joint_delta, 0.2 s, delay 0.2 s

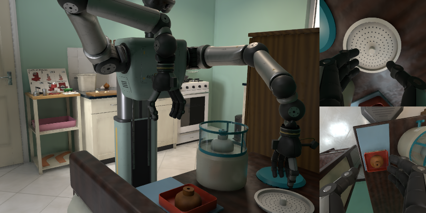R joints 131 36 -114 130 -70 26 92, 406 -147 1053, 0 0 -100, 0 100 0, 60, tips 0 -40 145, 23 40 146, 0 38 147, -23 40 146. L joints 96 11 -125 56 -64 23 -77, 670 166 852, 0 1 -100, 82 -58 0, 57, tips 0 38 144, 23 -36 147, 0 -36 146, -23 -35 147. Torso joints 727. Base. Camera 1180 -646 1252, -84 51 -18, 52 85 0

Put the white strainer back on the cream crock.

Rt500500501i500500500m500500500r500500500 L477494498479516493506499i500500500m500500500r500500500 B500500500
